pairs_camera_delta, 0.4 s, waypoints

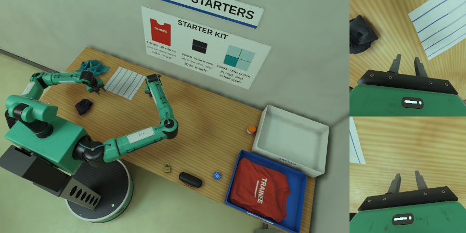R -150 -135 1601, -3 47 88, 98 19 -6, 40. L -535 -184 1614, 14 32 94, 89 -46 3, 38. Base. Camera 2303, 3 -48 -88

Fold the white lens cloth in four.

R: position x=-42 y=-10 z=+12 rotation rx=+0.7 ry=-6.8 rz=-12.0 grip=-3 | L: position x=-14 y=-21 z=+16 rotation rx=-0.2 ry=+6.9 rz=+24.8 | base forward=+0 left=+0 turn_left=+0.0
